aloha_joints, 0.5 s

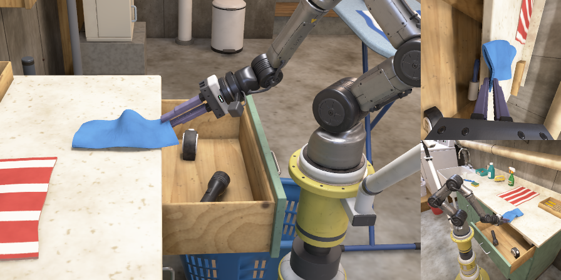R joints 45 -44 85 110 115 42 -59, 335 -129 917, 87 0 -50, 50 0 87, 8. Camera 346 891 1473, -9 -86 -51, -100 8 4
[0.788, -0.774, 1.480, 1.918, 2.010, 0.741, -1.032, 0.10]

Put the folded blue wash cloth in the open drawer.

[0.778, -0.709, 1.316, 1.964, 1.879, 0.672, -0.905, 0.03]
